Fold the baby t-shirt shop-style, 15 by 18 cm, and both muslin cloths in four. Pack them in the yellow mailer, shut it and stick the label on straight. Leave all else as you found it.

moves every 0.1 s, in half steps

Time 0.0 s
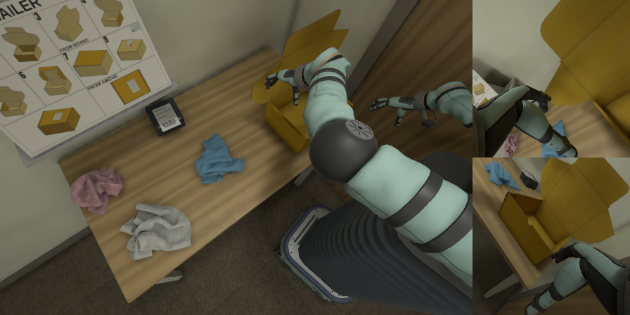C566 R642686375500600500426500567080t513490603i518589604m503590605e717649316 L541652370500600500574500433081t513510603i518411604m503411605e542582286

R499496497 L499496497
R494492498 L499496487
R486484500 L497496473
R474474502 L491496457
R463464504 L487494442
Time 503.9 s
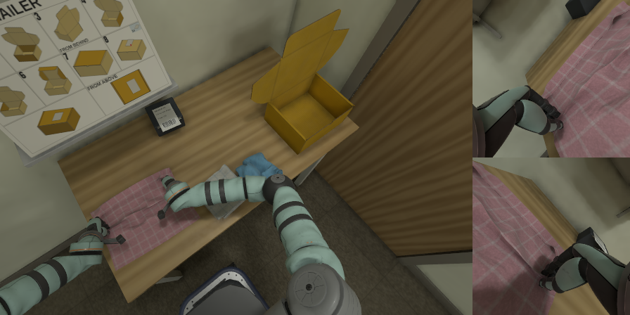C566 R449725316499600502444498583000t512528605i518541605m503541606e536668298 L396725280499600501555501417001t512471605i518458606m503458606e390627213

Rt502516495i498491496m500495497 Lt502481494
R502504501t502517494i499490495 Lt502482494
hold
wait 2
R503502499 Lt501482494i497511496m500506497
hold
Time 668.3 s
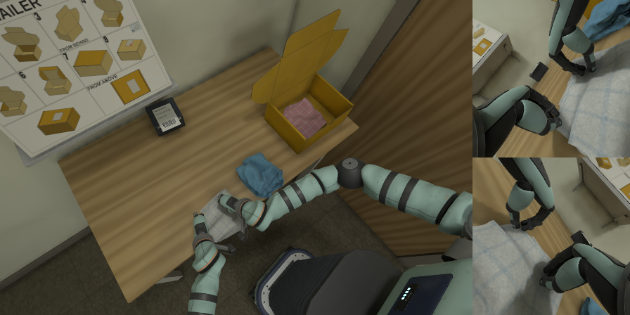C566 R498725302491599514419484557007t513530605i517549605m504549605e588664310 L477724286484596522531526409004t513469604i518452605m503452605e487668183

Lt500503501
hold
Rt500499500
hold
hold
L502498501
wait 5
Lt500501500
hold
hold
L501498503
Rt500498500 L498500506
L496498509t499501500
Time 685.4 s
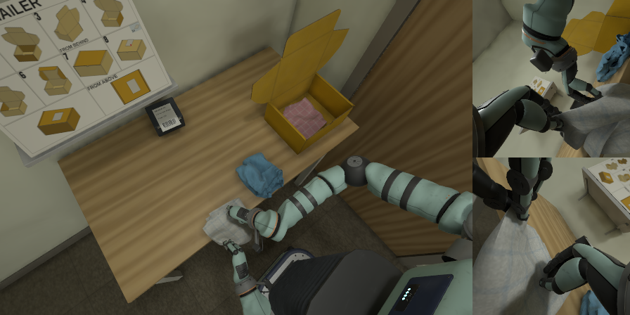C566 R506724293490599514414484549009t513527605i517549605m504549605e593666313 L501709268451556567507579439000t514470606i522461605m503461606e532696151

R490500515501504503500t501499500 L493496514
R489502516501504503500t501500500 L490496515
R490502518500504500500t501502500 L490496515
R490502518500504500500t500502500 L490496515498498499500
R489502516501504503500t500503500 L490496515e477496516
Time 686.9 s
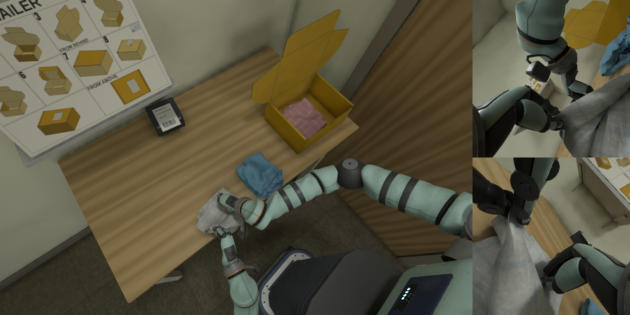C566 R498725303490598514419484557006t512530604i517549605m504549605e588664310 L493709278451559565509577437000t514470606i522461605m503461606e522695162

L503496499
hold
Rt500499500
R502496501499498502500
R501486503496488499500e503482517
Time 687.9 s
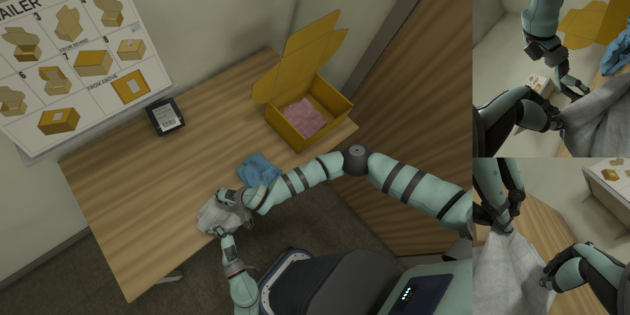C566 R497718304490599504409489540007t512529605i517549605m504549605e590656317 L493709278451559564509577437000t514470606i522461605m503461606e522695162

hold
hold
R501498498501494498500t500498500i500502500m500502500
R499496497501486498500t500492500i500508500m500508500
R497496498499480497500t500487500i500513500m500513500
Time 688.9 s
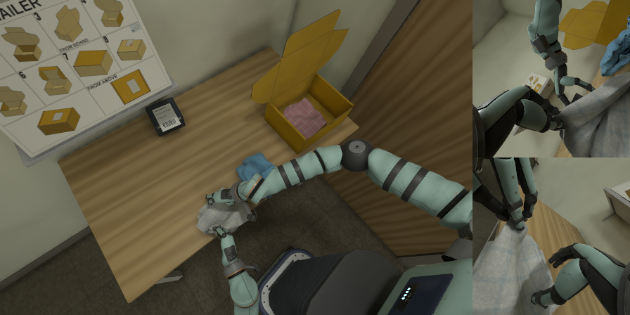C566 R494718302494600501400494507059t512503604i518575605m503576605e587650318 L493709278451559564509577437000t514470606i522461605m503461606e522695162

R493496495501470496500
R495496497501472496500
R494496498501472496500
R492496497499472497500
R496496495499476497500
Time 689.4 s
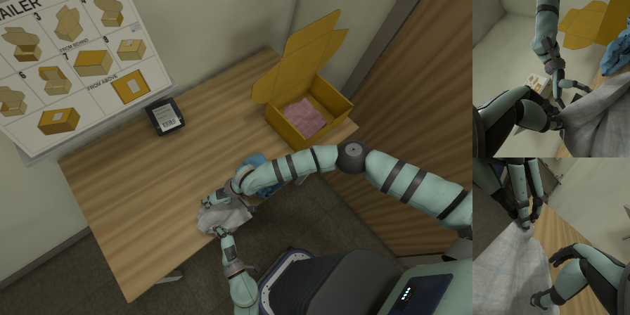C566 R492718301497600500402497483062t512502604i518576605m503576605e583648315 L493709278451559564509577437000t514470606i522461605m503461606e522695162

R499496497499484497500
R501496498500492500500
R502496497
hold
hold
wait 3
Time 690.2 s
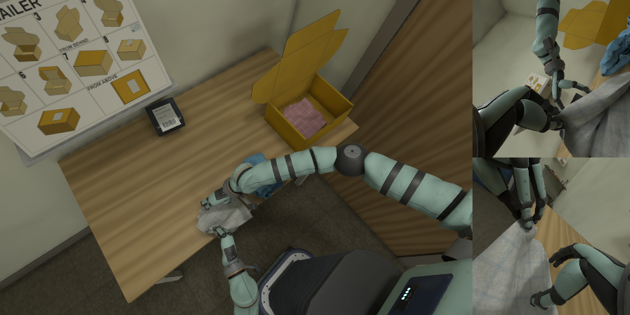C566 R491718301498600500403498475062t512502604i518576605m503576605e583649314 L493709278451559564509577437000t514470606i522461605m503461606e522695162

hold
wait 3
R503504495500496500500
R504512491500494500500
R504514491500494500500
R503514492498494499500
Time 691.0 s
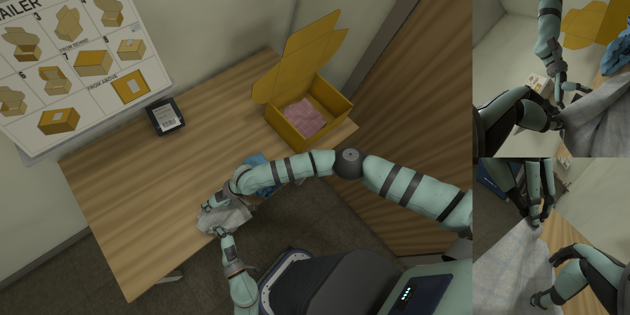C566 R492721300498600500404498472062t512502604i518576605m503576605e582652312 L493709278451559564509577437000t514470606i522461605m503461606e522695162

R504516491498494499500
R504514491500494500500
R503506495
R504500498
hold
hold
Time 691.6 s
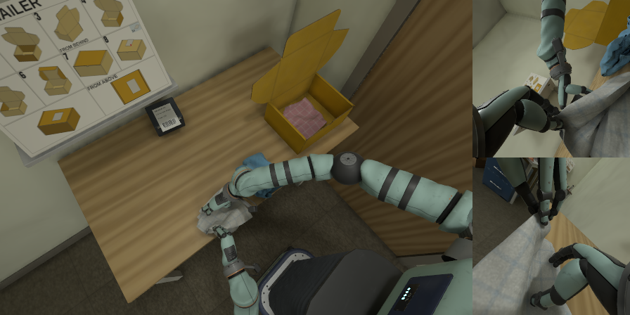C566 R492724298499600499405499468062t512502604i518576605m503577605e582655310 L493709278451559564509577437000t514470606i522461605m503461606e522695162

hold
hold
R501500498
hold
R503502499
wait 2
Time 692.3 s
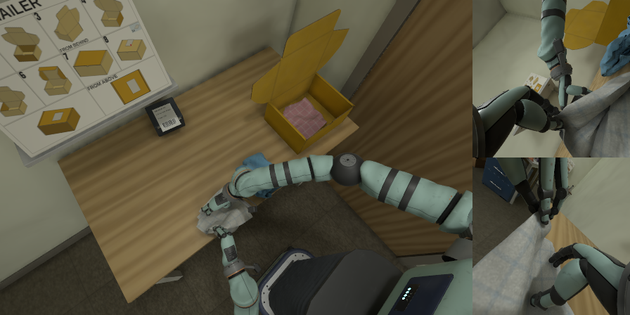C566 R492725298499600499405498468062t512502604i518576605m503576605e582655309 L493708278451559565509577437000t514470606i522461605m503461606e522695162

Rt501501501
hold
R503500499501500498500
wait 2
R503500502500502500500 L501496503
R502500504500504500500 L499496504
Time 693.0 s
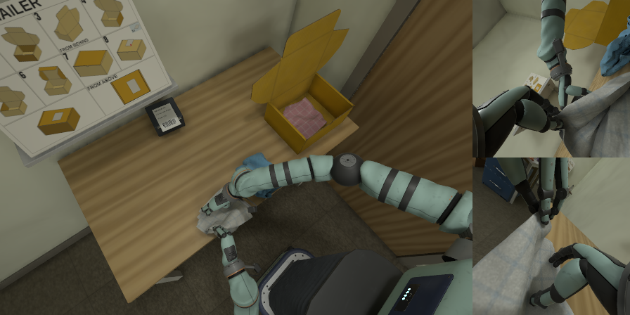C566 R492725298499600499405498469061t513502605i518576605m504576605e582655309 L493708278451559565509577437000t514470606i522461605m503461606e522695162

R500502507501506498500t500502500i500498500m500499500 L498498506498500499500
R498500510501508498500t500507500i500494500m500497500 L496498509
R498500510500510500500t500512500i500491500m500495500 L494496508497502501500
R498502510500510500500t500510500 L494496508497502501500
R498502510500510500500t500506500m500496500 L494496508498500499500
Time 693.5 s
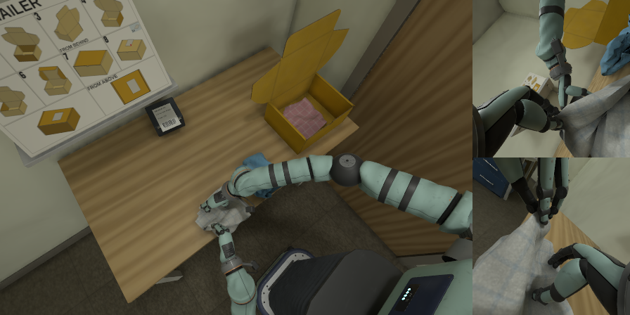C566 R490725300499600500403499475049t513509605i518570605m504572605e581654309 L491708281452560564509576435000t514470606i522461605m503461606e519694164

R498502510500510500500i500496500m499496500 L496498509497500498500
R498502510500510500500m499496500 L496498509
R498502510501510498500 L495496511498500499500
R499502512501510498500t499501500 L495496511
R499502512500508500500m500498501 L496496509498500499500
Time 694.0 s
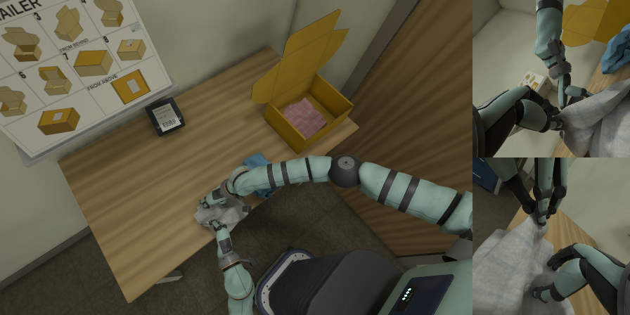C566 R489725303499600500401499485043t514511605i518566605m503567604e579654308 L489708283453562563510574434000t514470606i522461605m503461606e516693167

R498502513502508501500 L496496509
R498502513502510501500 L494498508498500499500
R498502510500510500500 L496496509497500498500
R498502510500510500500 L496496509
R499502509500508500500 L497498508
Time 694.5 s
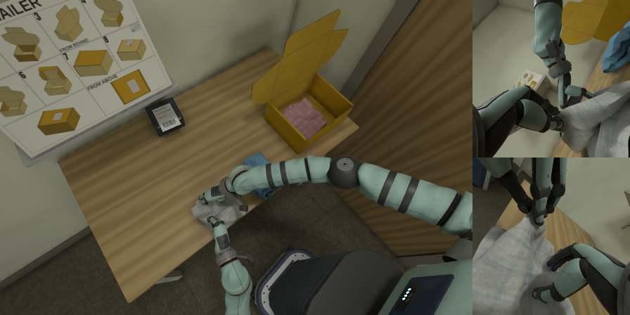C566 R487725306499600500400498493042t514510605i518566605m504565605e578653306 L488708286454564562511573433000t514470606i522461605m503461606e513692169

R501502506500506500500 L498498506
R502502504
L502496501
hold
hold
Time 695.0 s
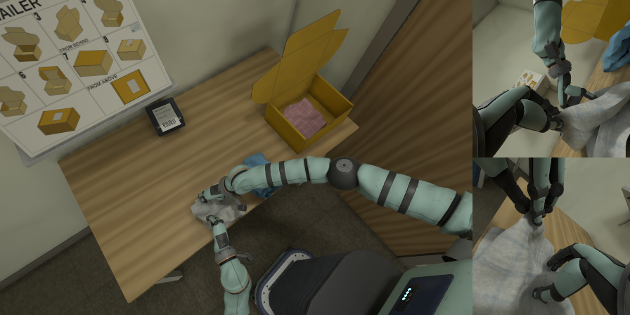C566 R487725307498600500400498495042t514510605i518565605m504565605e578653306 L487708286454564562511573433000t514470606i522461605m503461606e513692170

R507502497 L502498497
R508502496 L503498495
R510504492 L507500493502500501500
R512504489i500499500 L510500490503500502500e511506491
R514504488m500499500 L511500488503500502500e511506491
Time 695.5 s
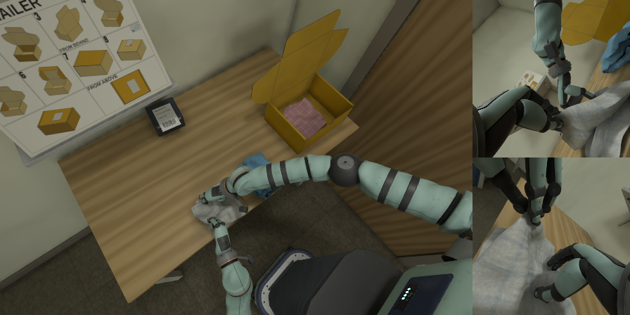C566 R488725305498600500400498495041t512512605i518566605m503566605e579653308 L488709284454563563510574434000t514470606i522461605m503461606e514693168

R511504488501498498500 L511500488503500502500e514508490
R511504488 L511500488503500502500
R512504486 L508500489503500502500
R512504486 L510500490503500502500
R514504488 L511502488503500502500
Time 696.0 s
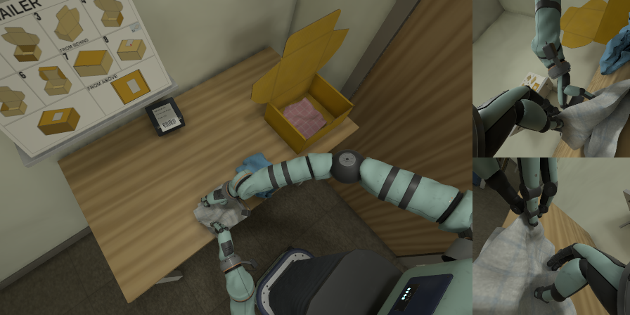C566 R490725303499600501400499495041t512512605i517566605m503565605e580652310 L491709281452560564509576436000t514470606i522461605m503461606e519695165

R514504488 L511500488503500502500
R512504486 L508500489503500502500
R511504488e499496502 L508500489503500502500
R511504488498498499500 L510502490503500502500
R510504490 L508500491
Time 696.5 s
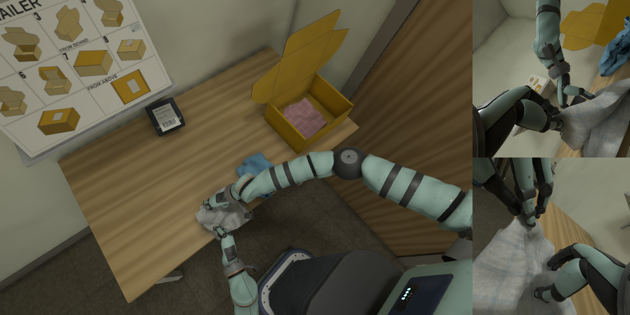C566 R492725300499600500400499494041t512512605i517566605m503565605e581650312 L493710279451557566507578438000t514470606i522461605m503461606e525697162

R508504491i500499500 L507498493502500501500
hold
L501498498
hold
hold
hold
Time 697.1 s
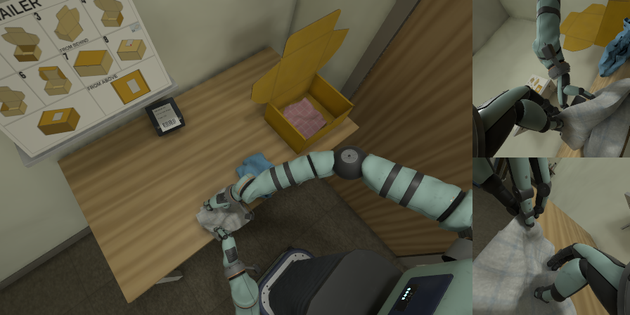C566 R492725300499600500400499494041t512512605i517566605m503565605e581650312 L493710278451556567507579439000t514470606i522461605m503461606e527697162

L501500498502500501500
L502506497
L501510496503500502500e513504502
L499512494e514504500
L500514493502498504500
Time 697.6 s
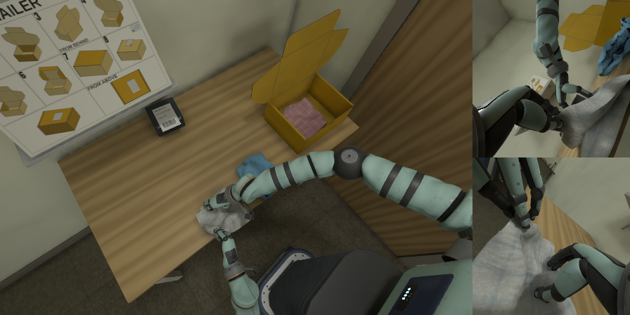C566 R492725300499600500400499494041t512512605i517566605m503565605e581650312 L493712277451555568506580440000t514470606i522461605m503461606e530699162

L503516492502498504500
L502516494503500502500
L502514494503500502500e487496498
L502514494503500502500e488496499
L505516493503500502500e486496500
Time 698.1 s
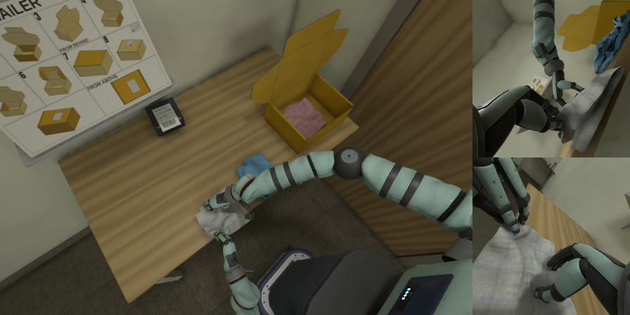C566 R492725300499600500400499494041t512512605i517565605m503565605e581650312 L493717275449551569504581442000t514470606i522461605m503461606e528698161

L503514495505500503500e484496501
L502514494505500503500
L503514492505500503500
L505514493
L505512496503500502500
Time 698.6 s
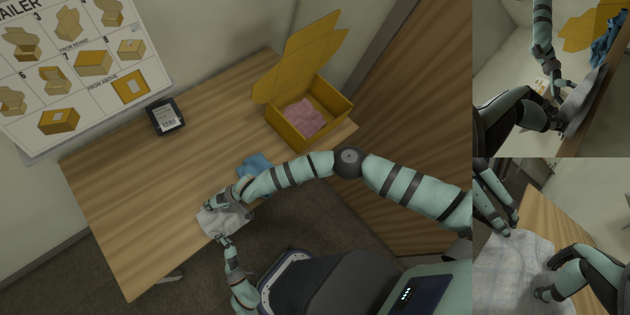C566 R492725300499600500400499494041t512512605i517565605m503565605e581650312 L494722274447547571502584446000t514470606i522461605m503461606e525697161

L502508497
hold
L503498499
hold
hold
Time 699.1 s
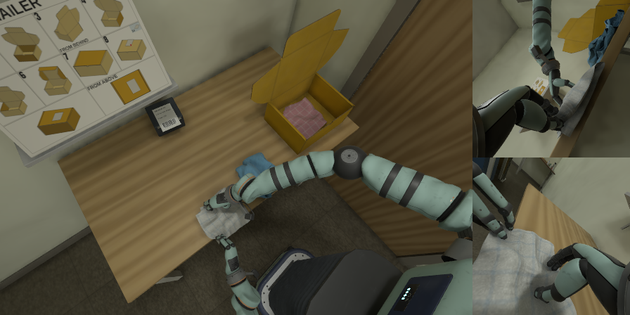C566 R492725300499600500400499494041t512512605i517565605m503565605e581650312 L494724273447546571501585447000t514470606i522461605m503461606e525697161

hold
Lt500483494i495506497m501503497
Lt499493497i496499500m500495499
Lt499504498i498489501m500487501
Lt500508499i499483502m500484500
Lt501509499i499482500m500485500
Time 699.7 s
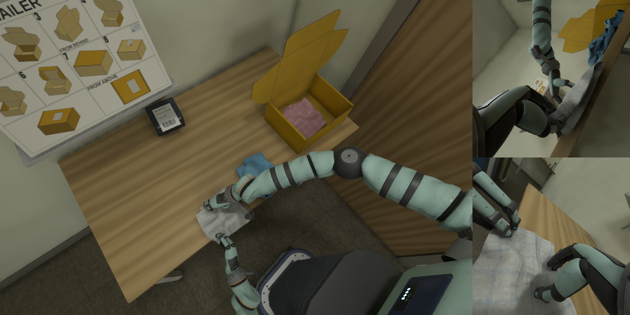C566 R492725300499600500400499494041t512512605i517565605m503565605e581650312 L494724273447546571501585447007t512472604i519453606m503451606e525697161

Lt500507500i499489499m500492499
Lt500503500i499496499
hold
Li500501500
Lt500499500
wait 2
L501498496
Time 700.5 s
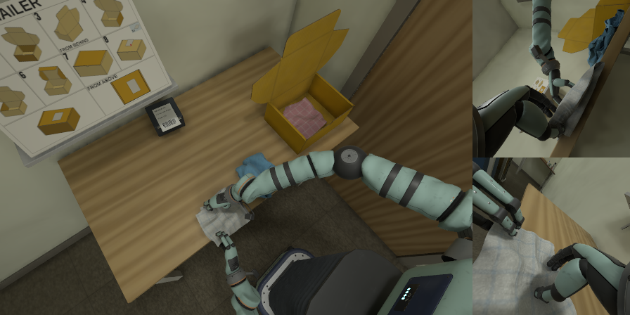C566 R492725300499600500400499494041t512512605i517565605m503565605e581650312 L494724273447546571501585447022t513478604i518444605m503443605e525697161

L501498491501502503500
L504498488
L506498487500500500500
L509500487
L510500485
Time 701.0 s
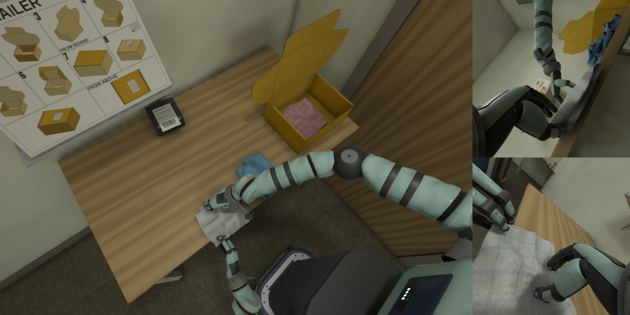C566 R492725300499600500400499494041t512512605i517565605m503565605e581650312 L496724270447545572500585447022t513478604i518444605m503443605e525696158

L512500486
L512498486
L510498485
L510500485
L511500488
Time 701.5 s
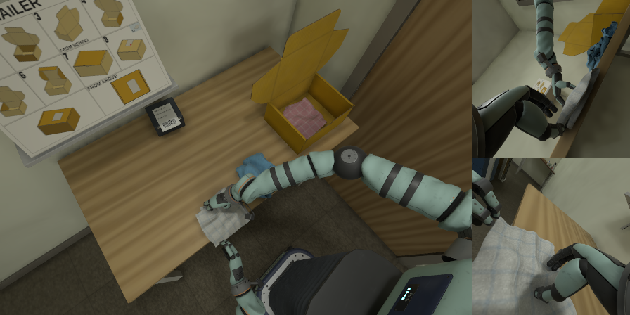C566 R492725300499600500400499494041t512512605i517565605m503565605e581650312 L498724266447545572500585447022t513478604i518444605m503443605e526695155

L511500488
L510498490
L507498493
hold
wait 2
L503498499t500506500i500494500m500494500
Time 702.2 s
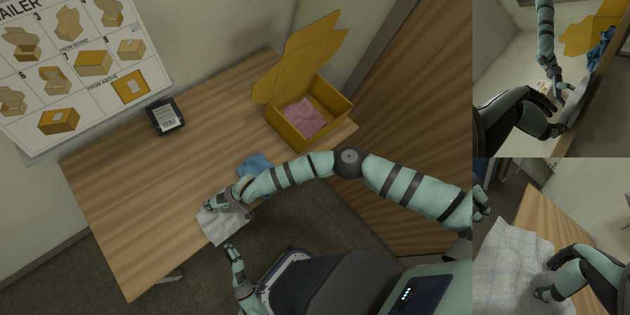C566 R492725300499600500400499494041t512512605i517565605m503565605e581650312 L500725264447545572500585447022t513478604i518444605m503443605e527695153

L503500499t500512500i500488500m500489500
L504504501t500517500i500484500m500484500
L506506502t500519500i500482500m500482500
L509506501t500517500i500483500m500483500
L509504501i500489500
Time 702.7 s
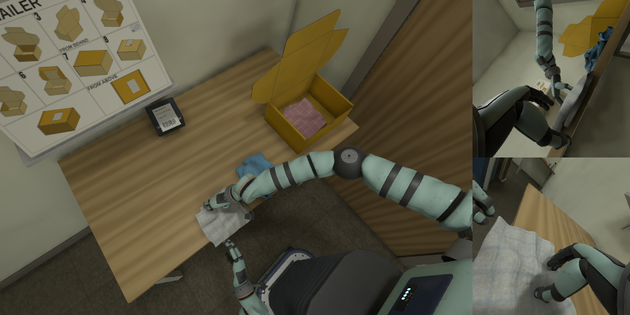C566 R492725300499600500400499494041t512512605i517565605m503565605e581650312 L501726264447545572500585447063t512498605i518422606m503423605e528696153

L507504500
L506506502
L508506503501500498500
L507504500
L506504499
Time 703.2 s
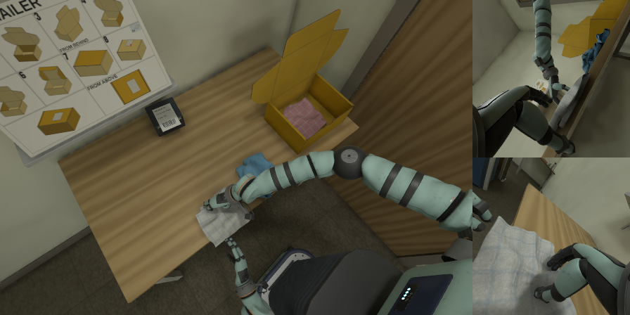C566 R492725300499600500400499494041t512512605i517565605m503565605e581650312 L503728265447545572501585447075t512504605i518417605m503417605e528696155

L504502501
hold
hold
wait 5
L499498504
L495498511
